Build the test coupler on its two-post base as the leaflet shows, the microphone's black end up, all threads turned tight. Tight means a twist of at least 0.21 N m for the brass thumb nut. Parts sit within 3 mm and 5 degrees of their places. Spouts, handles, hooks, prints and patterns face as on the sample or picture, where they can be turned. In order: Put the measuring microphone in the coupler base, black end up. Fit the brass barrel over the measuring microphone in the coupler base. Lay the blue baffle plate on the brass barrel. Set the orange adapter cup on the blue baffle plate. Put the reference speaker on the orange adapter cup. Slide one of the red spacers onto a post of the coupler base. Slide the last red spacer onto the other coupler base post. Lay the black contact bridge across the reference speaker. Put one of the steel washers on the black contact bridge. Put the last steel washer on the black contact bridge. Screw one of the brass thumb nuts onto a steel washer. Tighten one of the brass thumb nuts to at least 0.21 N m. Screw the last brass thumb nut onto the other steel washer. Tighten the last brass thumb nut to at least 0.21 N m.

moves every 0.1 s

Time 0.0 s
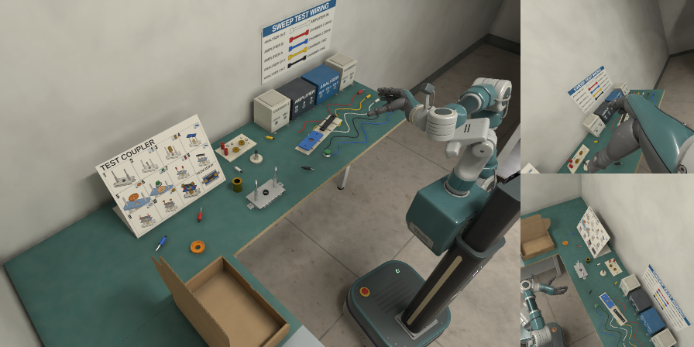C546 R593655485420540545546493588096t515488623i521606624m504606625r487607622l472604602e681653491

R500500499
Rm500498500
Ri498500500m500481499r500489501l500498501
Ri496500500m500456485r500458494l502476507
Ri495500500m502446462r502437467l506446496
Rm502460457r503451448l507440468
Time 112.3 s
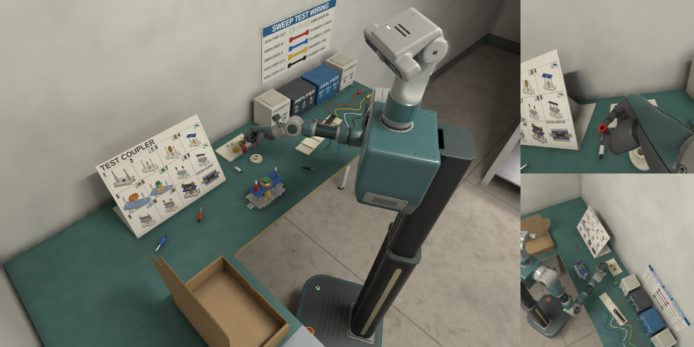C546 R490745532434558453441499581005t515532624i516559625m507545563r490542556l478542551e615716509

R533479463499494500500
R533480463500494500500
R533481464500495501500
R532481465499495501500
R529482468499496500500
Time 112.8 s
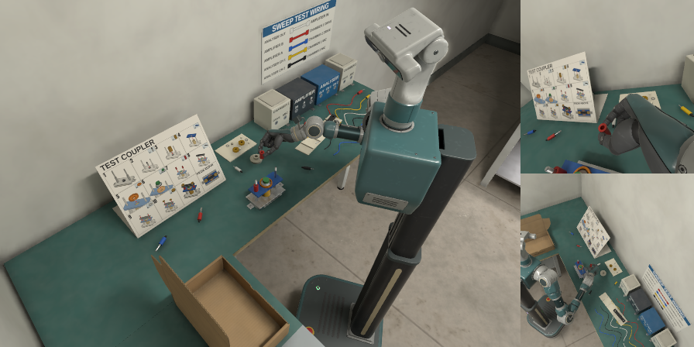C546 R507734513438558447434499575005t515532624i516559625m507545563r490542556l478542551e634712503

R523485474500497500500
R517490481
R509495489
hold
hold
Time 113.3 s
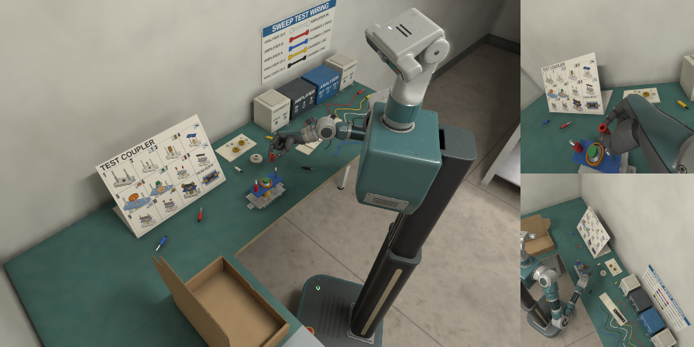C546 R515730505440558445432499574005t515532624i516559625m507545563r490542556l478542551e642709498

hold
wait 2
R499500499
R499501499
hold
hold
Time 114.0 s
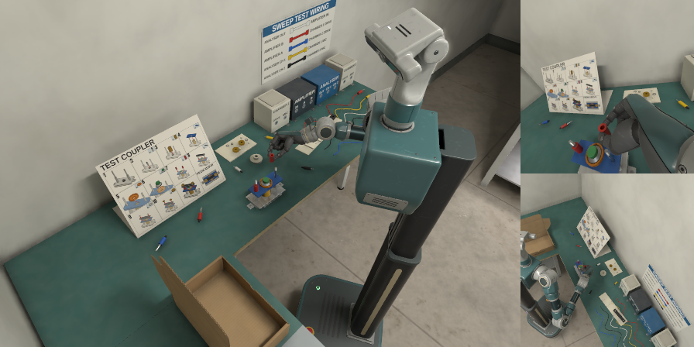C546 R515730505440558445432499573005t515532624i516559625m507545563r490542556l478542551e642709499

hold
R505501493
R509502488
R510505487500500499500
R507507490
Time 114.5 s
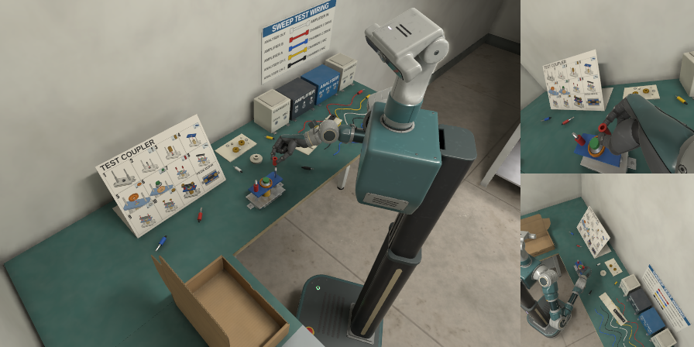C546 R518732501440558445432500573005t515532624i516559625m507545563r490542556l478542551e645708495

R503507494
R501507498
R500507500
R500507499
R499510499t502509498i501493498r500501499
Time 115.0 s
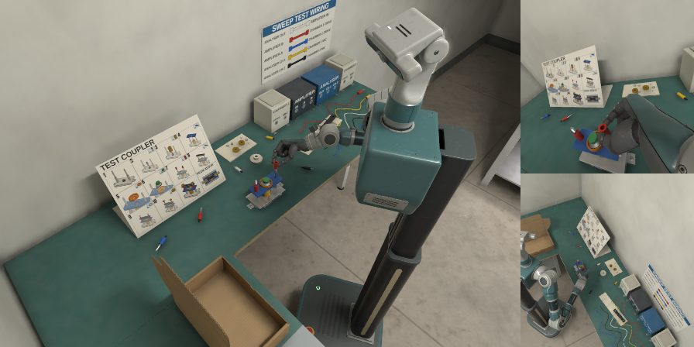C546 R519736500440558445432500573005t515532624i516559625m507545563r490542556l478542551e646708494

R499514499
R499517499
R500518499
R500518499
R499517499
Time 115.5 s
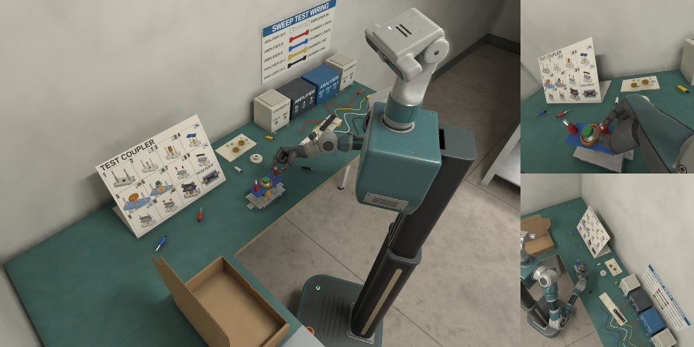C546 R519745500440558445432500573005t516532624i516560625m507545563r490543556l478542551e645708494

R499513500
R499510500
hold
hold
hold
Rt500504499i500497499
